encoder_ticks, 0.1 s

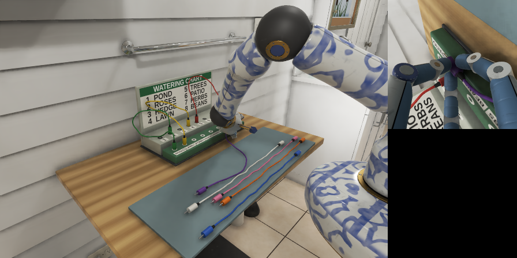R joints -54 57 -39 106 -60 31 2, 600 6 49, 51 -69 -51, 32 71 -63, 11, tips 0 -10 145, 13 5 147, -14 6 146. Torso joints 517. Base. Camera -53 631 446, 76 -50 -42, -56 -83 -1
1435,2700,1601,3254,1369,2406,2066,11,0,-10,145,13,5,147,-14,6,146,517,0,0,2048

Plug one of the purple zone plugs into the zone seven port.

1440,2767,1624,3173,1422,2532,2045,14,0,-12,145,14,7,146,-16,8,147,517,0,0,2048
